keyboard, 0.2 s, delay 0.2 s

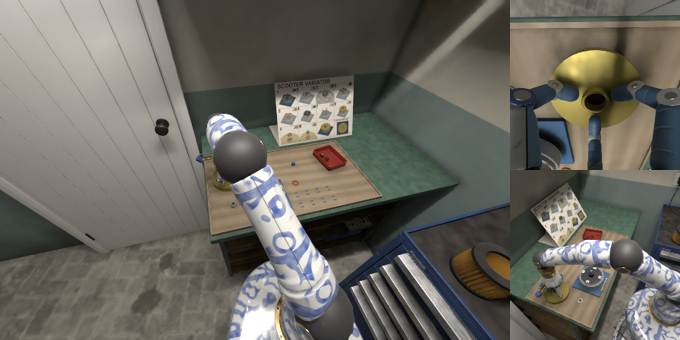R -118 609 543, 1 100 0, 29 0 96, 46, tips 0 -31 132, 27 16 132, -27 15 133. Base. Head -8 47. Camera 644, 0 73 69, 100 0 0

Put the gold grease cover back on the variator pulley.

> f1 x13 thumb 0 3 0 index -2 -2 0 middle 1 -1 0
